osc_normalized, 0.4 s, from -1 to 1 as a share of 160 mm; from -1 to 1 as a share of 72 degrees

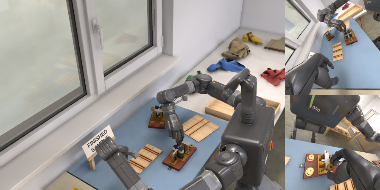R 364 13 100, -1 0 -100, -78 63 1, 28, tips 15 26 124, 23 72 126, 6 67 125, -10 40 66, -21 39 60. L 450 382 190, 0 -1 -100, -26 97 -1, 17, tips 15 -24 124, 15 -69 126, 7 -43 74, -10 -40 66, -21 -40 59. Base. Camera -117 1156 1167, 43 -72 -54, -87 -49 -4

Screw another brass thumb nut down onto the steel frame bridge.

[-0.004, -0.010, -0.003, -0.002, -0.006, -0.350, 0.78, 0.010, 0.084, -0.022, -0.006, -0.046, -0.008, 0.000, -0.037, -0.012, 0.000, 0.000, -0.010, 0.003, 0.000, -0.008, -0.004, -0.012, 0.006, 0.000, 0.000, 0.000, 0.65, 0.000, 0.000, 0.000, 0.000, 0.000, 0.000, 0.000, 0.000, 0.000, 0.000, 0.000, 0.000, 0.000, 0.000, 0.000, 0.000, 0.000, 0.000]
